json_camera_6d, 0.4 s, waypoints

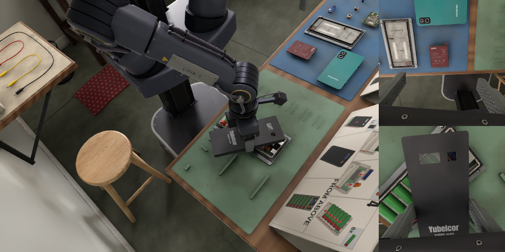R 158 24 760, 20 53 83, 15 82 -56, 79. L 355 -365 740, 20 50 84, -75 63 -20, 110. Base. Camera 742, -20 -51 -84
{"right": {"position": [0.158, 0.024, 0.760], "rotation": [0.968, -0.238, -0.084, 0.153, 0.817, -0.557], "gripper": 0.079}, "left": {"position": [0.355, -0.365, 0.740], "rotation": [0.626, 0.594, -0.505, -0.754, 0.627, -0.198], "gripper": 0.110}, "base": [0.000, 0.000, 0.000]}

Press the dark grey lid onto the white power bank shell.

{"right": {"position": [0.176, -0.007, 0.775], "rotation": [0.795, 0.403, -0.454, -0.579, 0.727, -0.368], "gripper": 0.068}, "left": {"position": [0.355, -0.365, 0.740], "rotation": [0.626, 0.593, -0.506, -0.754, 0.626, -0.198], "gripper": 0.110}, "base": [0.000, 0.000, 0.000]}
